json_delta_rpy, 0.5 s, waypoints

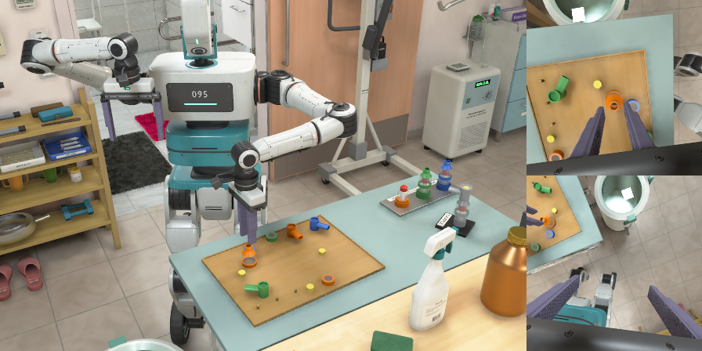R 321 -160 361, 0 0 -100, 1 -100 0, 128. L 449 159 108, 0 0 -100, -83 -55 0, 36. Base. Camera 1713 281 1030, -87 -5 -50, -5 100 -2

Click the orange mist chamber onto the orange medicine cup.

{"left": {"position": {"x": 0.3, "y": 0.7, "z": -36.7}, "rotation": {"roll": -0.1, "pitch": -0.1, "yaw": 0.1}}}
